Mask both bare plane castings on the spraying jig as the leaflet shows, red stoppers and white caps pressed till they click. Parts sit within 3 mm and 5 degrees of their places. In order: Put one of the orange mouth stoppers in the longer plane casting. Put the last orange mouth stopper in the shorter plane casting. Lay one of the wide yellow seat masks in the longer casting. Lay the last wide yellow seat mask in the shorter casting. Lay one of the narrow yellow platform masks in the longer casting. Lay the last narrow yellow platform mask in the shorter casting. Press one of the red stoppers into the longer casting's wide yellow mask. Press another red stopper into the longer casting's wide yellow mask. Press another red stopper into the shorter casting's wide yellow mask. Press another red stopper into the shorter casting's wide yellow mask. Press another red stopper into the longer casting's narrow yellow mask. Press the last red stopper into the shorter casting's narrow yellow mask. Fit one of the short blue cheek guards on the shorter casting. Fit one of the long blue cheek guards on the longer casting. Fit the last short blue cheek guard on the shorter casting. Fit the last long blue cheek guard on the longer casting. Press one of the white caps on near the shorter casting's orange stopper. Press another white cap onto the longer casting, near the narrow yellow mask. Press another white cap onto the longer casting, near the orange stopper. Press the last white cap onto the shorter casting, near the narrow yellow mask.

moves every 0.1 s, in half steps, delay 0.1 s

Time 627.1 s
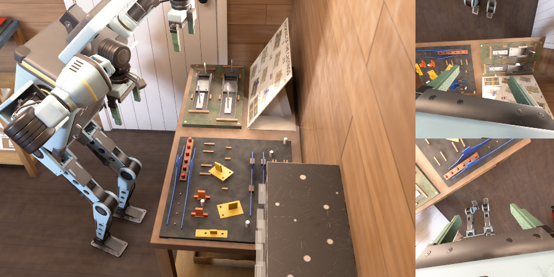C544 R431712497500600500463500407110e379678443 L474689561500600500537500593110e455664629

hold
R500494500e510508497 L500494500e508506499
R498482500e523520494 L498482500e521512493
R498466500500500498500e532518495 L498466500500500498500e523502491
R500454500e530504500 L498452500e509478493
R498442500e527492506 L496440501e493456495
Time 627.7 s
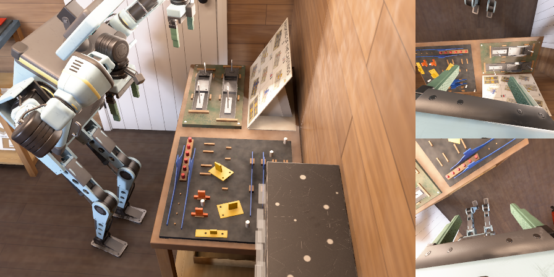C544 R430706497501600500463500407110e383681442 L474683561501600500537500593110e458665628

R496442501498500500500e520482509 L496442503500500500500e487450496
R498452500498500498500e507472509 L498452502e488454500
R500456502e497464509 L498456500500500498500e490456500
R500456500e491456507 L498454500e488456500
R498454500e487454508 L498454500e486454498
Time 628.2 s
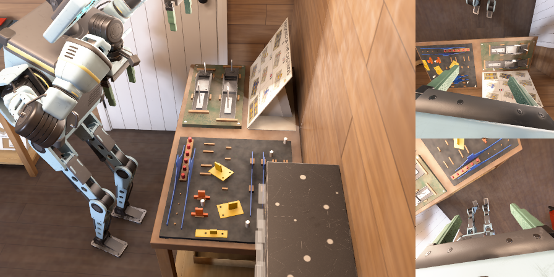C544 R430691497502600499463500407110e387675444 L473669561502600500537500593110e456653627

R500460500e487458510 L500460500e485458496
R502466500e487462510 L504466497e485462494
R504478499500500502500e485468510 L506478497500500502500e485468496
R506494497503500504500e487480508 L510496497501500504500e489480496
R506504497e496498503 L508508497
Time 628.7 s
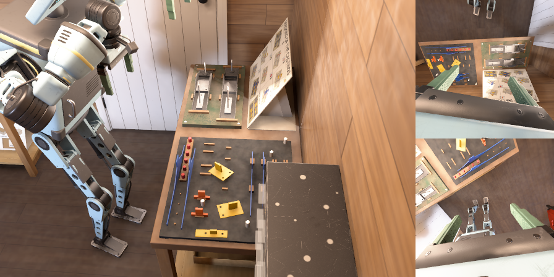C544 R430682497501600499463500407110e383664447 L474659561501600500537500593110e452641626

R504508497e502506498
hold
hold
L496494503500500500500
R498492502
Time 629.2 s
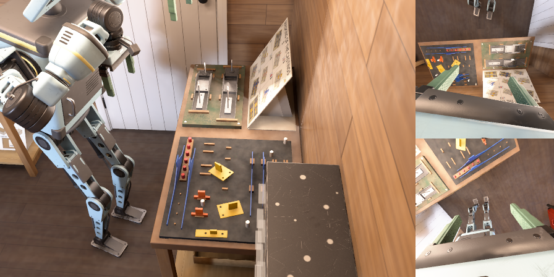C544 R431683497500600500463500407110e383663447 L474661561500600500537500593110e452641625

R502482500e493474505
R500460500e483450511
R498436500e481434519
R496428503e479432523
R498436502e483440525
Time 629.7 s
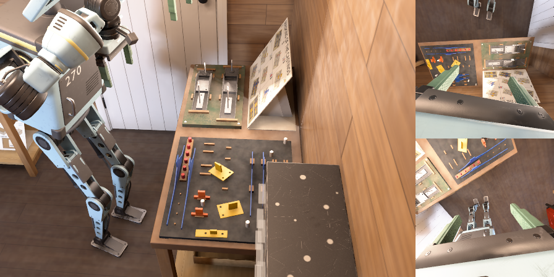C544 R431673497500600500463500407110e380654450 L474661561500600500537500593110e451641625

R500448500e487454520
R502470500e494472515
R500480500e495480509
Re497492505
hold
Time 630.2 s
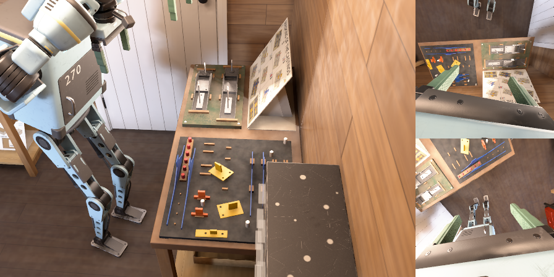C544 R431663497500600500463500407110e377644454 L474661561500600500537500593110e451641625

hold
hold
hold
hold
B502497499
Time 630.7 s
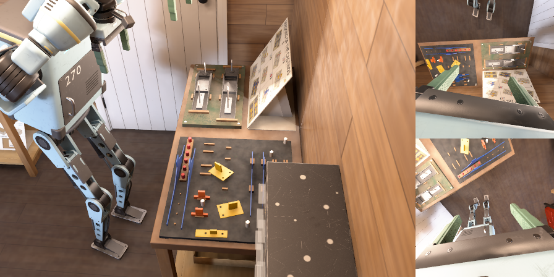C544 R430663497500600500463500407110e377644454 L474661561500600500537500593110e451641625

B506493498
B511487497
B516482495
B519477493
B523473492
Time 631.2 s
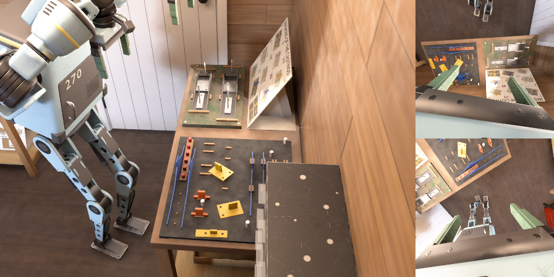C544 R432663489500600500461500408110e378644448 L477661552500600500538500593110e454641618

B525470492
B528467491
B530465490
B531464490
B531463490
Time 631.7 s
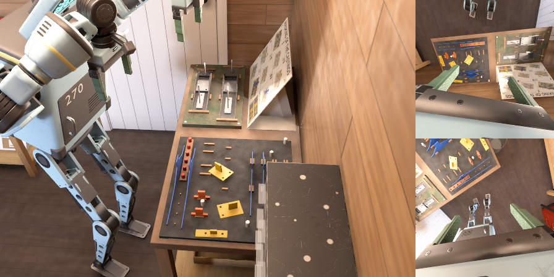C544 R436663464500600500458500409110e380644426 L483661526500600500541500591110e462641594

B530463490
B530464490
B528466490
B526469491
B523472492
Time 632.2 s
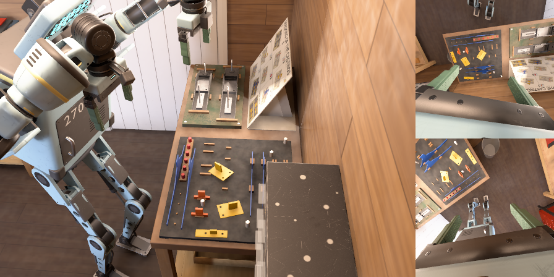C544 R440663436500600500455500411110e382644401 L489661496500600501545500590110e471641565

B520476493
R498498502 B517481495
B513485496
B508490497
B503496499
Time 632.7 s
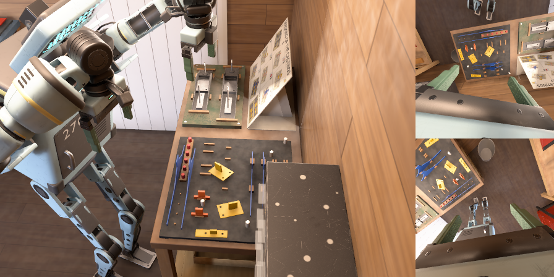C544 R442663421500600500453500412110e383644385 L492661480500600501546500589110e475641547

hold
hold
hold
hold
hold
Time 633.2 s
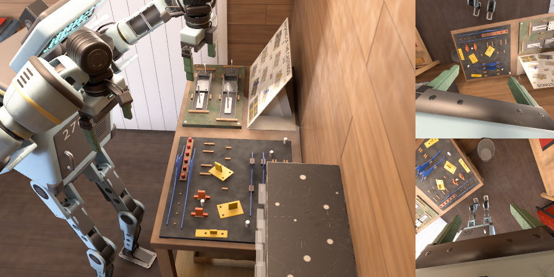C544 R441663421500600500453500412110e383644384 L492661480500600500546500589110e476641546

hold
hold
hold
L502506498
L505520493502496500500
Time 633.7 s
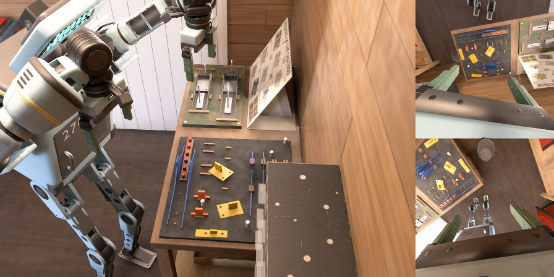C544 R441663421500600500453500412110e383644384 L492661480500600500546500589110e476641546

L510540486504492499500
L513562478504490499500e520538487
L514584474504486499500e528552484
L512602470504484497500e532564483
L509616466504482497500e532574481
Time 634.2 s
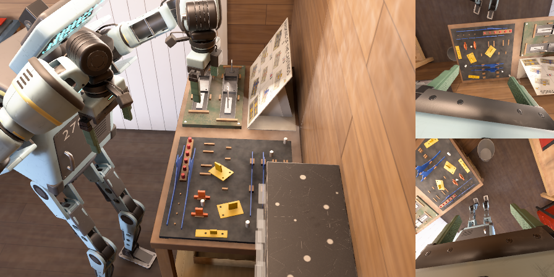C544 R441663420500600500453500412110e383644384 L495677474500600504538496592110e480648543

L503622465502482498500e529580479
L493626467500482498500e526584482
L485628470500482498500e520588485
L480620473498482498500e516586487
L476606475494484501500e511580492
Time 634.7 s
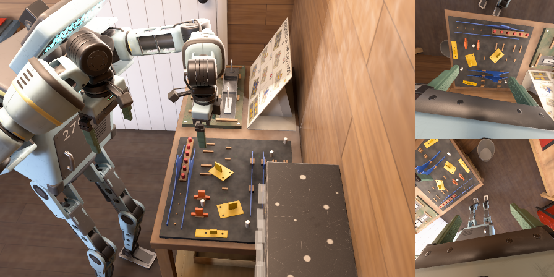C544 R441663421500600500453500412110e383644384 L493711466502600505522495597110e487670538

L472594478494486501500e507576495
L473574482494488501500e501560496
L476560487496492503500e500548498
L485536492496494501500e500530500
L491520497
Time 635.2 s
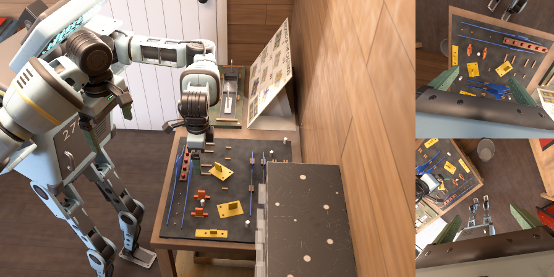C544 R441663421500600500453500412110e383644384 L486731461500600501511499599110e488688536

hold
hold
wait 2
L499508494500500500460
L498520488500500500460
L497540478500500500460
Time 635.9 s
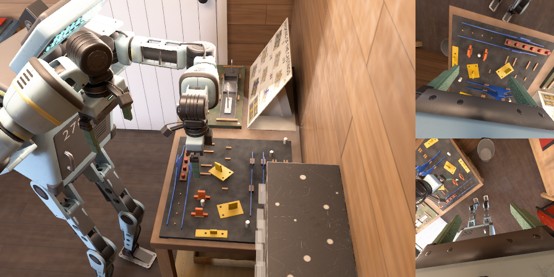C544 R441663421500600500453500412110e383644384 L486733460500600500510500600109e488690536

L498558470500500500460
L496574462500500500460
L495580456500500500460
L495576456500500500470
L496570460
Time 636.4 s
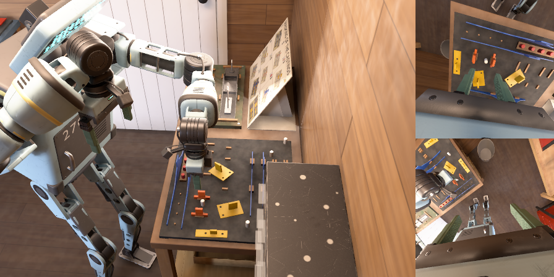C544 R441663421500600500453500412110e383644384 L484750452500600500510500600037e485698529

L495556468
L497544478
L500528484
L500518490
hold
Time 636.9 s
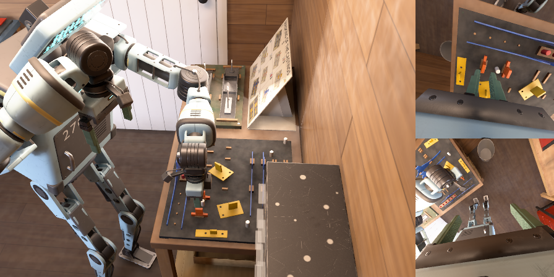C544 R441663421500600500453500412110e383644384 L483764444500600501510499600021e481705521

hold
hold
L500500500
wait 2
L498512500
L498524500
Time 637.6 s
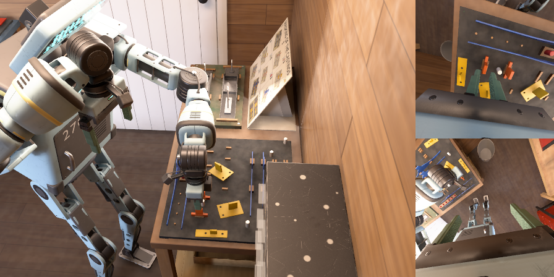C544 R441663421500600500453500412110e383644384 L484765443500600500510500600021e480705520

L498538500
L498540500
L500534500
R500500500 L500522500
L500512500
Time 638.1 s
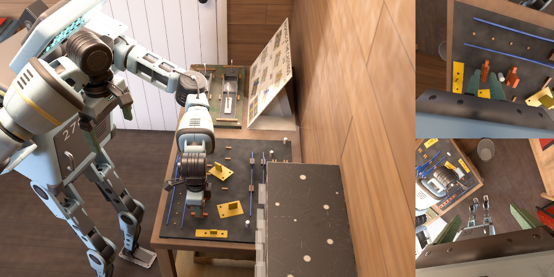C544 R441663420500600500453500412110e383644384 L483773444500600500510500600021e479709520

hold
hold
L500500500500500500479
hold
hold
hold
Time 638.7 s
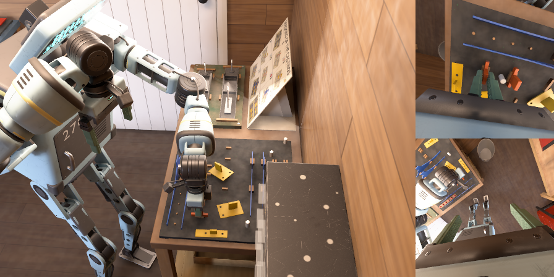C544 R441663420500600500453500412110e383644384 L483775444500600500510500600008e479710520

hold
hold
L500486500
L500468502
L501442508500498500500
L502424516500496500500
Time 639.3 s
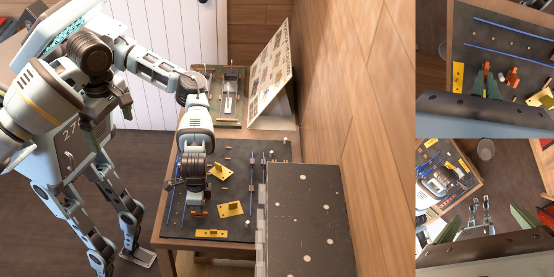C544 R441663420500600500453500412110e383644384 L483771444500600500510500600007e480708520

L506412529500490500500
L507416545500482502500
L511424559500474502500
L512434569502468502500
L513446571502464502500
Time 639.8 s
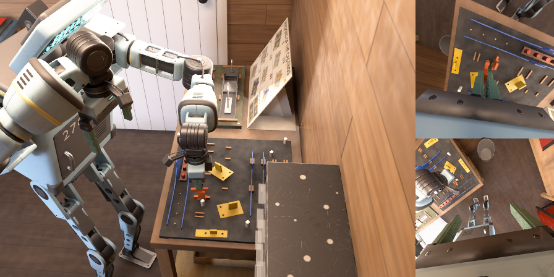C544 R441663420500600500453500412110e383644384 L485750453500600500497500600007e486698530

L513458571500462500500
L512466569500462500500
L512470567502462500500
L512476567502462502500
L512478569500462502500
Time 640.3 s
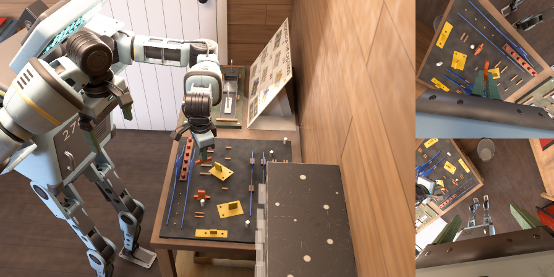C544 R441663421500600500453500412110e383644384 L488738472500600500463500593007e491694548

L512480569500462500500
L513482571500460500500
L513484571500460500500
L513486571500462500500
L513488571502464502500
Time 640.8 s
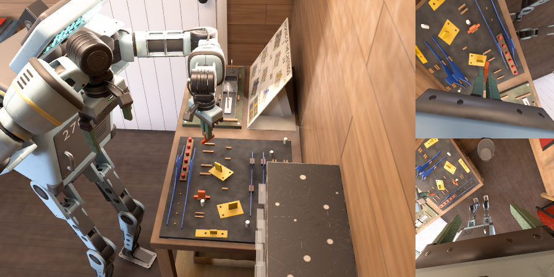C544 R441663421500600500453500412110e383644384 L492733491500600500431500573007e491692567

L515490571502462502500
L515490571500462500500
L513492573500462500500
L513494573500462500500
L513494571500462500500
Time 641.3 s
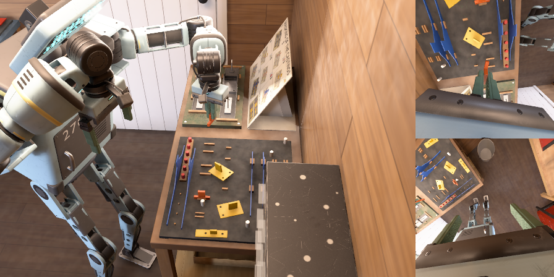C544 R441663420500600500453500412110e383644384 L496730510500600500410500544007e486692585

L513494571500462500500
L513496571500462500500
L513496571502462500500
L513496573502462502500
L513498573500462502500
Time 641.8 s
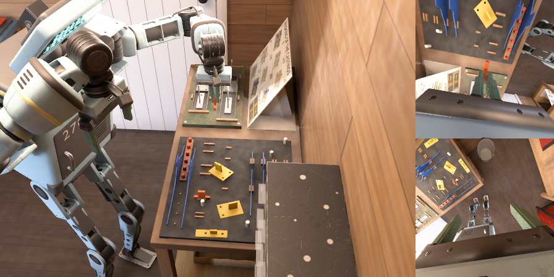C544 R441663421500600500453500412110e383644384 L499729530500600500400500510007e478691602

L513498573500462500500
L513498573500462500500
L513500573500462500500
L515500571500462500500
L515500571502462500500
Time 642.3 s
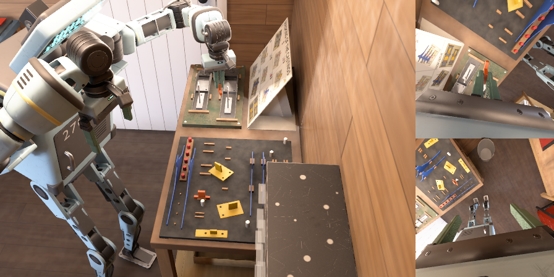C544 R441663421500600500453500412110e383644384 L503728550499600500403499474007e467689616

L513502573502462500500
L513504573500462500500
L513506571500462500500
L513506571500462500500
L513508573502462498500
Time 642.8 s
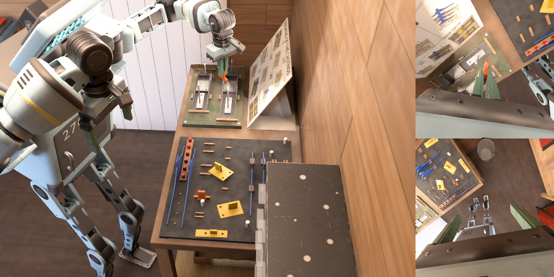C544 R441663421500600500453500412110e383644384 L507729569499600500419500441007e456688625

L513508571502462498500
L513510571500462500500
L515512571500462500500
L513514571500462500500
L513518571500462500500
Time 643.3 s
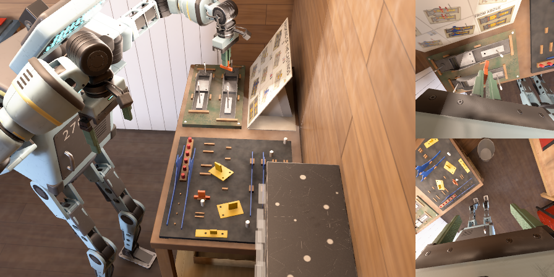C544 R441663421500600500453500412110e383644384 L510732588500600500445500416007e447685631

L513524575500462500500e477502511
L516530580502462500500
L517542584502466500500
L514552583500470500500
L513564571500478498500
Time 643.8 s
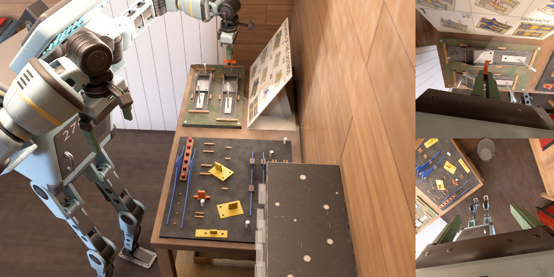C544 R441663420500600500453500412110e383644384 L514739609499600501477500403007e442685634

L510570555502486498500
L507568535
L505558518500498500500
L501542506
L500526502
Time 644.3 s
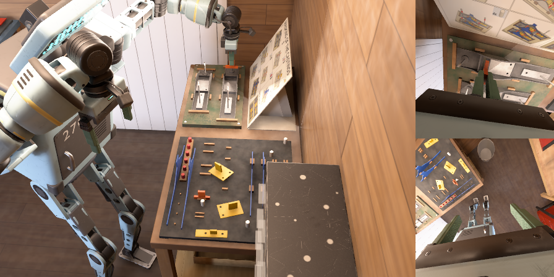C544 R441663421500600500453500412110e383644384 L517757622499600501489500401007e443686633

hold
L500502500
hold
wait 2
L498502500500500498500
L496504501499498494500
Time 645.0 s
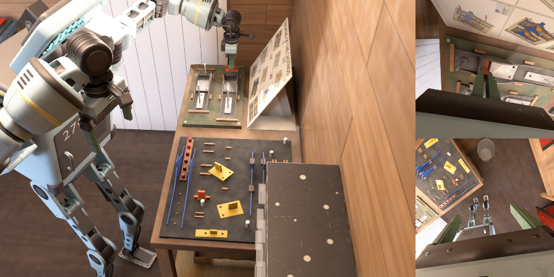C544 R441663420500600500453500412110e383644384 L517760623500600500489500401007e443686633

L494506499499498490500
L494508499499500490500
L496508501499500490500
L500508500
L500508500
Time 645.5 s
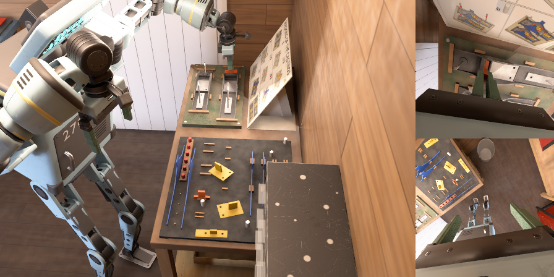C544 R441663421500600500453500412110e383644384 L516762623508600499490500400007e439684635

L498508500
L496508501
L496510501503500504500
L500510500503500508500
L502510498505500509500
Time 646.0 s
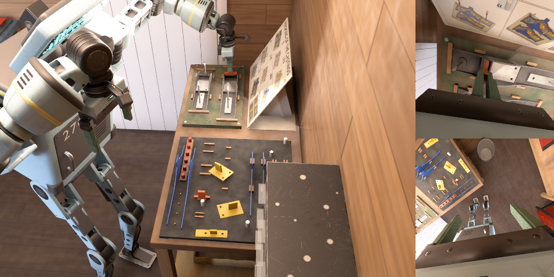C544 R441663420500600500453500412110e383644384 L515764623507600500490501401007e439684635

L502510498507500509500
L502510500509500507500
L502510500509500505500
L502510500510500500500
L502510498510500499500
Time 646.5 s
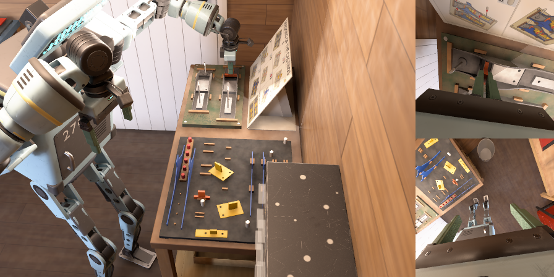C544 R441663420500600500453500412110e383644384 L516767623500600507490507401007e444686633

L500510498508500499500
L500510498508500501500
L500510500508500501500
L500510500508500499500
L500510500506500499500
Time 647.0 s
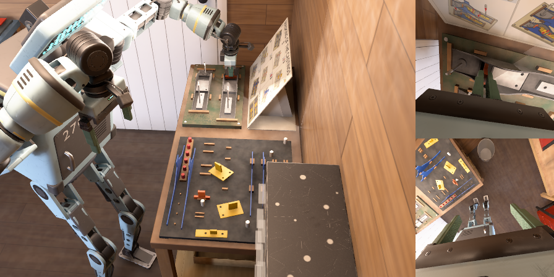C544 R441663420500600500453500412110e383644384 L516770622501599515490515402007e446687632

L500510498504500499500
L500508498
L500506498
L499504496498500500500
L499504496496500501500
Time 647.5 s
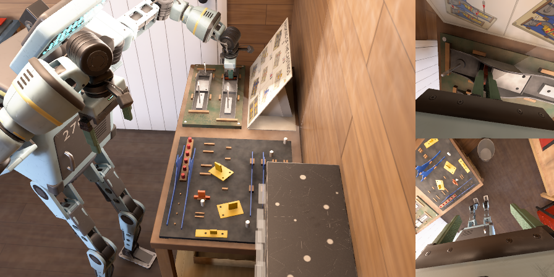C544 R441663420500600500453500412110e383644384 L516772622501598518490518402007e447688631

L500504500488500502500
L500504502482500501500
L500504502480500501500
L501504504482500501500
L500504502486500500500
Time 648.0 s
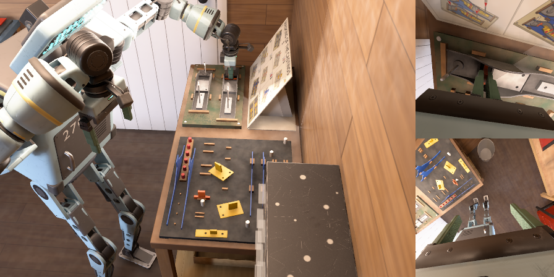C544 R441663421500600500453500412110e383644384 L516773623500600505490505401007e446687632

L500502502
hold
hold
L500502500500500500510
L500500500
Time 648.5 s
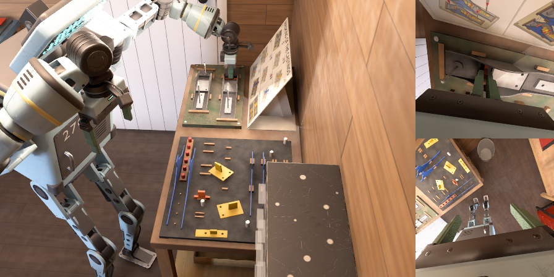C544 R441663420500600500453500412110e383644384 L516773623500600500490500401008e446687632

hold
L500496500
L500486500
L500472500
L497450496
